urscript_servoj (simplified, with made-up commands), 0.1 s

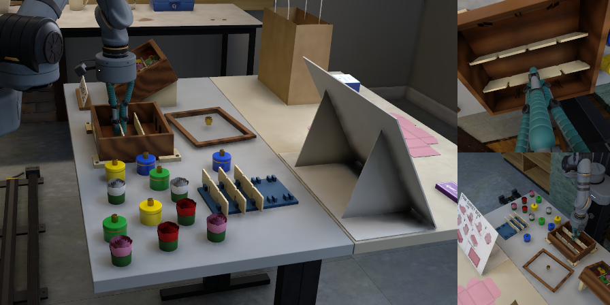R joints 35 -91 43 112 -8 30 20, 383 201 844, 0 -1 -100, 50 -86 1, 9. Torso joints 772. Base. Camera 231 -1197 1435, 28 86 -42, 96 -29 5
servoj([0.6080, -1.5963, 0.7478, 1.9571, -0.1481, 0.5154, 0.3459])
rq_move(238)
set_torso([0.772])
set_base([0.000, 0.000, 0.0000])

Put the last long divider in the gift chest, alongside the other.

servoj([0.6135, -1.6016, 0.7833, 1.9534, -0.1384, 0.4757, 0.3567])
rq_move(255)
